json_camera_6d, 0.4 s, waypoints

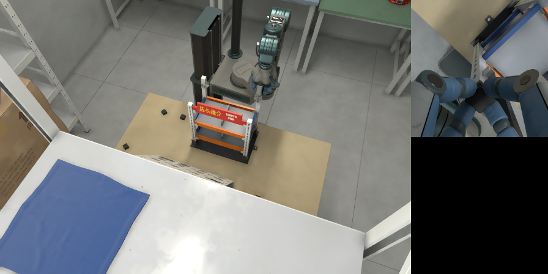R 253 -211 1433, 3 53 85, -93 -28 22, 19, tips 0 -18 157, 19 0 157, 0 21 157, -20 0 156. Base. Camera 1481, -4 -53 -85
{"arm": {"position": [0.253, -0.211, 1.433], "rotation": [-0.354, 0.798, -0.488, -0.934, -0.283, 0.216], "gripper": 0.019, "thumb": [0.000, -0.018, 0.157], "index": [0.019, 0.000, 0.157], "middle": [0.000, 0.021, 0.157], "ring": [-0.020, 0.000, 0.156]}, "base": [0.000, 0.000, 0.000]}

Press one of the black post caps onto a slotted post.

{"arm": {"position": [0.252, -0.215, 1.428], "rotation": [-0.351, 0.799, -0.488, -0.936, -0.277, 0.220], "gripper": 0.033, "thumb": [0.000, -0.027, 0.157], "index": [0.027, 0.000, 0.157], "middle": [0.000, 0.029, 0.157], "ring": [-0.029, 0.000, 0.157]}, "base": [0.000, 0.000, 0.000]}
